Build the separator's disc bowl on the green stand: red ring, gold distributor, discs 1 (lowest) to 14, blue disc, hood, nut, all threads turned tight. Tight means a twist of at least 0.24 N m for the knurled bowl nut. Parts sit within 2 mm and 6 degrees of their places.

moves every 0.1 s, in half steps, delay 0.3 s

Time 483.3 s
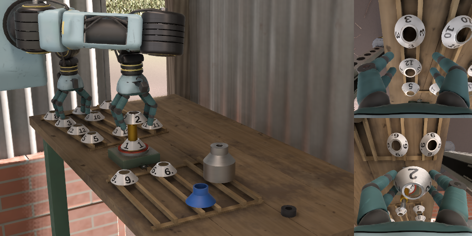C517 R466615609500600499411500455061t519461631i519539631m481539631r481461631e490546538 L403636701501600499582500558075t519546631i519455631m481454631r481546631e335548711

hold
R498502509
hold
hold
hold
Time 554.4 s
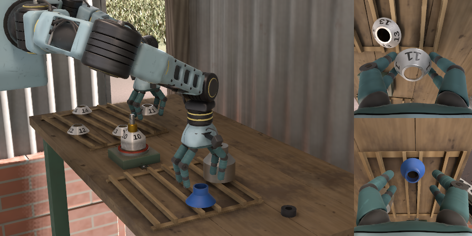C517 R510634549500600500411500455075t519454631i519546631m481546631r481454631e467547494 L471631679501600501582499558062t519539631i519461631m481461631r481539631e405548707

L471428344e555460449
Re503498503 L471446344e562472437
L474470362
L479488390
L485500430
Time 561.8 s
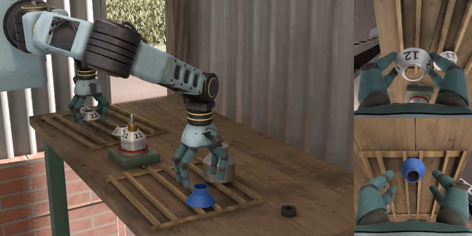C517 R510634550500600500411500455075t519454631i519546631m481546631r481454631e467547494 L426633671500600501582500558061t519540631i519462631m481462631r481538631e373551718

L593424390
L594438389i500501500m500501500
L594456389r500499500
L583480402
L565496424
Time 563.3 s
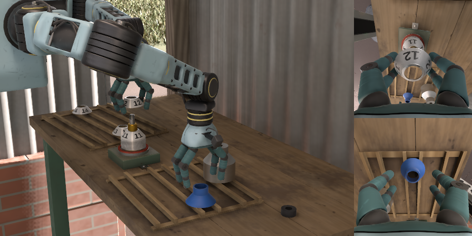C517 R510634549500600500411500455075t519454631i519546631m481546631r481454631e467547494 L463612630500600500582500558059t519538631i519463631m481462631r481537631e421546693

L497498503
hold
hold
L496520502
L496542502
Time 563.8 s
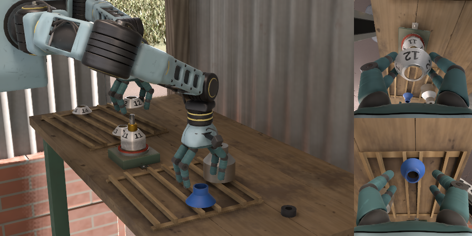C517 R510634549500600500411500455075t519454631i519546631m481546631r481454631e467547494 L463612630500600500582500558060t519539631i519463631m481463631r481537631e421546693

L496568502
L496582502
L497582500
L497572500
L497554500
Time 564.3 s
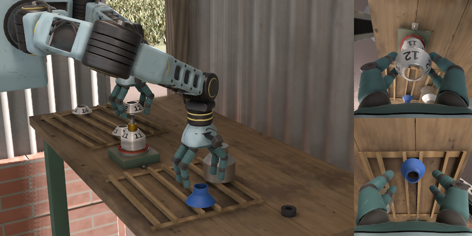C517 R510634549500600500411500455075t519454631i519546631m481546631r481454631e467547494 L463618630500600500582500558060t519539631i519463631m481463631r481537631e421548692

L497538500
L496524502
hold
hold
hold
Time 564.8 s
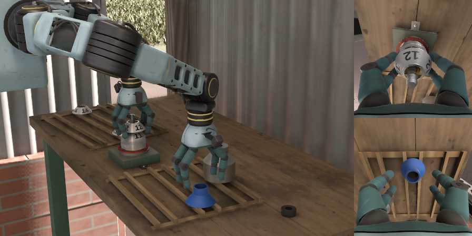C517 R510634549500600500411500455075t519454631i519546631m481546631r481454631e467547494 L463632630500600500582500558060t519539631i519463631m481463631r481537631e421555691

hold
L497498500i500499500m500499500r500501500
L495494503t500503500i500496500m500496500r500504500
L485482519t500506500i500493500m500492500r500508500
L470470540t500507500i500492500m500492500r500508500
L448466579r500506500e442466571
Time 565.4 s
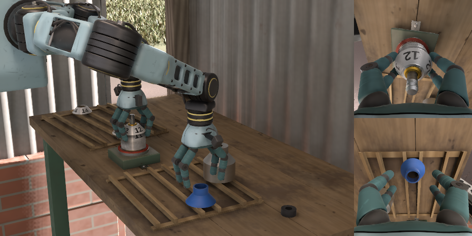C517 R510634549500600500411500455075t519454631i519546631m481546631r481454631e467547494 L463633630500600500582500558060t519539631i519463631m481463631r481537631e421556691

L430472613
L436494644r500501500
L453518661
L474536670
L485544666
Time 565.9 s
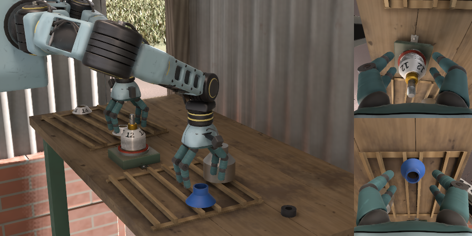C517 R510634549500600500411500455075t519454631i519546631m481546631r481454631e467547494 L457628641501600500582499558075t519546632i519454631m481455631r481546631e413552700

L489542646
L491534615e449498521
L493522572
L495510537
hold
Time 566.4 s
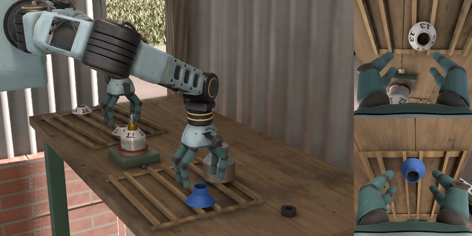C517 R510634549500600500411500455075t519454631i519546631m481546631r481454631e467547494 L451634673500600499582500558076t519546631i519454631m481454631r481546631e392551714

hold
hold
hold
hold
hold
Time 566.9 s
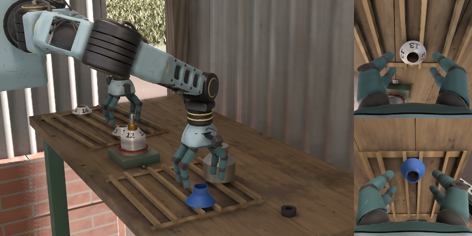C517 R510634549500600500411500455075t519454631i519546631m481546631r481454631e467547494 L450637682500600500582500558076t519546631i519454631m481454631r481546631e388551715

L498500499
L500500497
hold
L498498499
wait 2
L497520500
L497540500
L497560500
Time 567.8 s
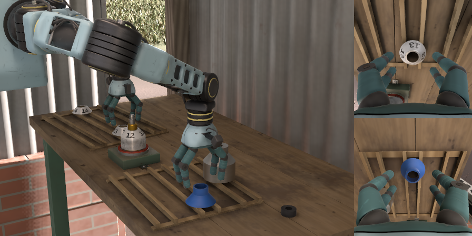C517 R510634549500600500411500455075t519454631i519546631m481546631r481454631e467547494 L450637682500600500582500558076t519546631i519454631m481454631r481546631e389551715

L497566500
L497560500
L497544497
L496526499
L497512500
